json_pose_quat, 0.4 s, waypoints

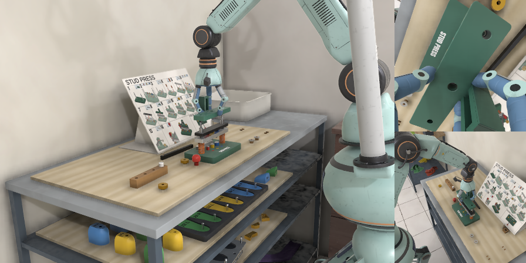R 464 21 163, 0 -1 -100, 100 1 0, 42, tips 0 -41 146, 20 12 146, -19 12 146. Base. Camera -269 1158 441, 55 -80 -25, -83 -56 -3
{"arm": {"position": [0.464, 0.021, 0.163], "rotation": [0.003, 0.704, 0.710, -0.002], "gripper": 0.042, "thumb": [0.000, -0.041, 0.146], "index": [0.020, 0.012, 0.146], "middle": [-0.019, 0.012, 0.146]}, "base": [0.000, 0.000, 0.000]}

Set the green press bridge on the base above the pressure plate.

{"arm": {"position": [0.464, 0.021, 0.162], "rotation": [0.006, 0.702, 0.713, -0.001], "gripper": 0.027, "thumb": [0.000, -0.010, 0.134], "index": [-0.017, -0.008, 0.119], "middle": [0.018, -0.009, 0.118]}}
